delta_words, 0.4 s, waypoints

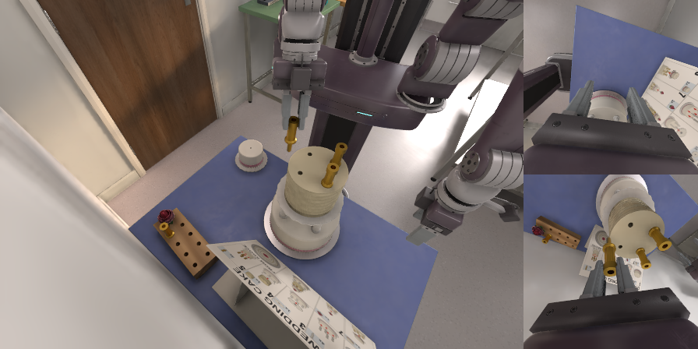R 68 343 392, -1 94 -33, 100 1 0, 22. L 364 516 232, 0 100 -1, -55 -1 -83, 60. Base. Camera 765, 0 80 60, 100 0 0

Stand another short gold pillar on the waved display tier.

R right 55 up 14 away 11 tipright 1 close 3 L right 0 B500500500
